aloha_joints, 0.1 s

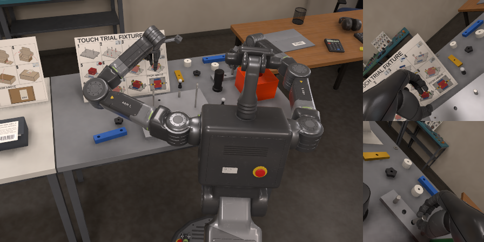R joints 101 9 -90 40 93 -55 -4, 732 -46 70, 0 0 -100, 83 56 0, 3, tips 15 37 124, 24 54 125, 6 56 125, -10 40 59, -21 40 53. L joints 111 69 -71 113 74 -95 54, 490 345 212, 0 0 -100, -97 -25 0, 30, tips 15 -24 125, 24 -69 125, 6 -70 126, -10 -40 66, -21 -40 59. Torso joints 188. Base. Camera -845 213 1084, 74 0 -67, 3 -100 4
[1.932, 1.198, -1.244, 1.964, 1.287, -1.663, 0.943, 0.31, 0.015, -0.024, 0.125, 0.024, -0.069, 0.125, 0.006, -0.070, 0.126, -0.010, -0.040, 0.066, -0.021, -0.040, 0.059, 1.771, 0.163, -1.566, 0.701, 1.631, -0.962, -0.065, 0.03, 0.015, 0.037, 0.124, 0.024, 0.054, 0.125, 0.006, 0.056, 0.125, -0.010, 0.040, 0.059, -0.021, 0.040, 0.053, 0.188, 0.000, 0.000, 0.000]

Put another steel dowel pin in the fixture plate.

[1.932, 1.198, -1.244, 1.965, 1.287, -1.663, 0.944, 0.31, 0.015, -0.024, 0.125, 0.024, -0.069, 0.125, 0.006, -0.069, 0.126, -0.010, -0.040, 0.066, -0.022, -0.040, 0.059, 1.835, 0.178, -1.546, 0.754, 1.623, -1.028, -0.014, 0.00, 0.016, 0.046, 0.121, 0.023, 0.050, 0.123, 0.006, 0.053, 0.123, -0.010, 0.041, 0.057, -0.021, 0.041, 0.052, 0.188, 0.000, 0.000, 0.000]
